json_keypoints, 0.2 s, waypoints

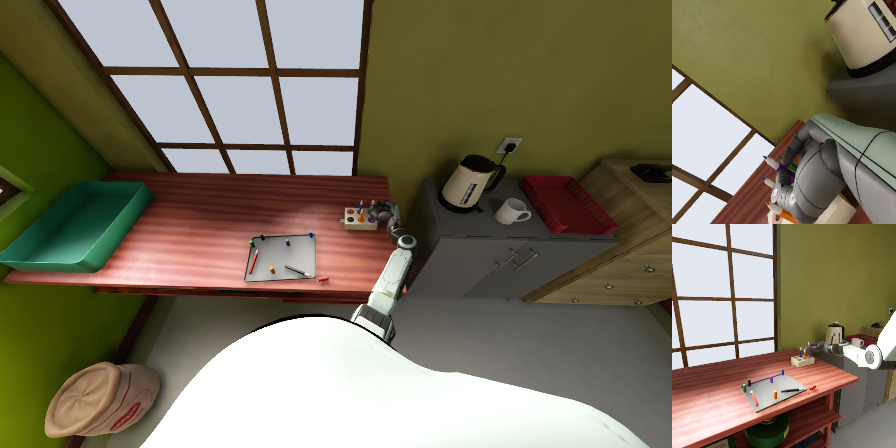R 691 -379 924, 83 53 -19, 52 -85 -13, 0, tips 23 42 129, 25 68 131, 8 54 77, -14 51 69. Camera 102 -23 1650, 59 -19 -79, -30 -95 0
{"arm": {"points": [592.1, -442.7, 946.5, 685.9, -370.3, 925.1, 696.3, -387.2, 922.6], "thumb": [22.7, 42.2, 128.9], "index": [24.7, 67.9, 130.9], "middle": [7.8, 53.7, 77.5], "ring": [-13.5, 50.7, 69.1]}}

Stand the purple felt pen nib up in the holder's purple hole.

{"arm": {"points": [592.1, -442.9, 941.6, 686.0, -370.4, 921.1, 696.3, -387.3, 918.5], "thumb": [23.2, 45.9, 127.5], "index": [25.4, 64.0, 128.7], "middle": [7.8, 53.8, 77.5], "ring": [-13.5, 50.4, 69.0]}}
